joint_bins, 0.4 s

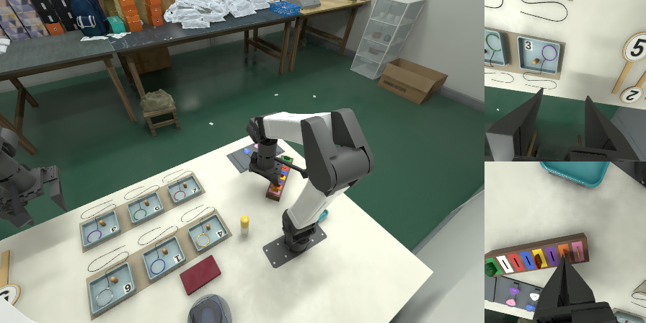R joints -5 -8 130 59 92 -44, 246 -352 45, -2 -3 -100, -63 78 -1, 0. L joints 1 22 76 78 90 4, 399 292 129, 6 0 -100, -5 100 0, 75. Camera -90 -37 644, 60 -32 -74, -47 -88 0

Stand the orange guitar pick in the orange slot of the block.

128 131 130 125 128 128 63 128 128 128 128 128 128 255
